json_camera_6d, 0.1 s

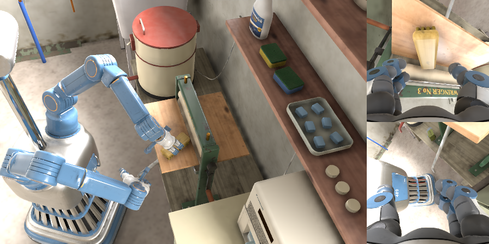R -190 242 1438, -9 -8 99, 81 58 12, 71, tips 0 -72 116, 15 22 118, -15 22 118. L -59 78 1444, 31 26 91, -71 -58 40, 71, tips 0 48 116, 15 -46 117, -15 -46 117. Camera 2163, 3 -59 -80
{"right": {"position": [-0.190, 0.242, 1.438], "rotation": [0.583, -0.812, -0.012, 0.807, 0.577, 0.124], "gripper": 0.071, "thumb": [0.000, -0.072, 0.116], "index": [0.015, 0.022, 0.118], "middle": [-0.015, 0.022, 0.118]}, "left": {"position": [-0.059, 0.078, 1.444], "rotation": [-0.636, 0.772, -0.006, -0.707, -0.580, 0.404], "gripper": 0.071, "thumb": [0.000, 0.048, 0.116], "index": [0.015, -0.046, 0.117], "middle": [-0.015, -0.046, 0.117]}}

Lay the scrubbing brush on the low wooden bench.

{"right": {"position": [-0.191, 0.244, 1.439], "rotation": [0.582, -0.813, -0.011, 0.807, 0.577, 0.125], "gripper": 0.071, "thumb": [0.000, -0.072, 0.116], "index": [0.015, 0.022, 0.118], "middle": [-0.015, 0.022, 0.118]}, "left": {"position": [-0.059, 0.078, 1.445], "rotation": [-0.636, 0.771, -0.006, -0.707, -0.580, 0.404], "gripper": 0.072, "thumb": [0.000, 0.048, 0.116], "index": [0.015, -0.046, 0.117], "middle": [-0.015, -0.046, 0.117]}}
